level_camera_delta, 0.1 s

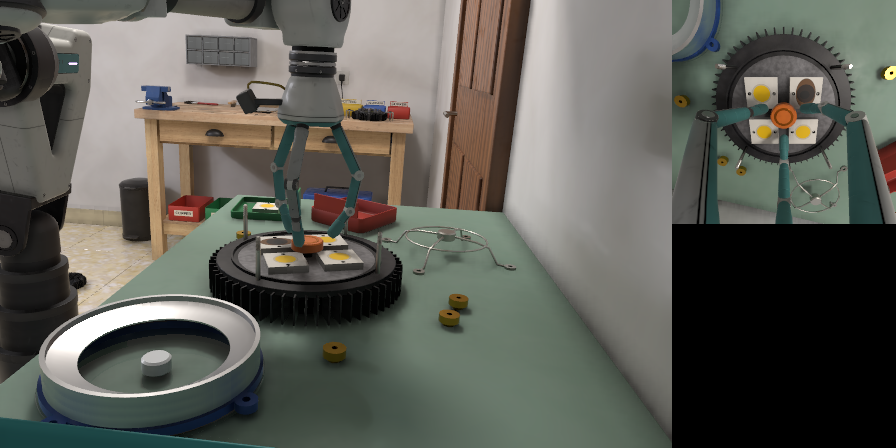R -29 217 705, 0 100 0, 26 0 96, 56, tips 0 -34 199, 30 17 200, -29 17 199. Base. Camera 294, 1 28 96, 100 -4 0

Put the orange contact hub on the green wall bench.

R500512499499500499501t500500500i500500500m500500500 B500500500
